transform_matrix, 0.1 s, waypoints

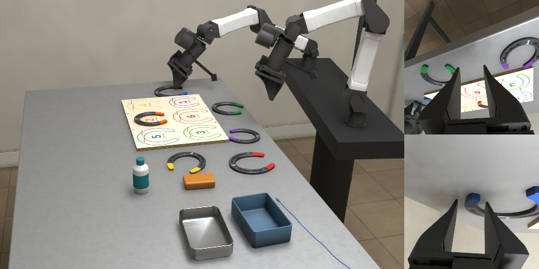R 652 -106 13, 64 -13 -76, 20 98 1, 39. L 345 245 106, 38 -7 -92, 18 98 0, 33. Camera 748 1897 778, -9 -89 -44, -100 9 2
right matrix: -0.745 0.203 0.635 0.652 0.158 0.979 -0.127 -0.106 -0.648 0.006 -0.762 0.013; gripper: 0.039
left matrix: -0.910 0.176 0.376 0.345 0.161 0.984 -0.070 0.245 -0.382 -0.003 -0.924 0.106; gripper: 0.033

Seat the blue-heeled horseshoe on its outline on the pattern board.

right matrix: -0.742 0.203 0.639 0.652 0.160 0.979 -0.125 -0.107 -0.651 0.010 -0.759 0.013; gripper: 0.007
left matrix: -0.909 0.176 0.377 0.346 0.162 0.984 -0.070 0.244 -0.384 -0.003 -0.924 0.106
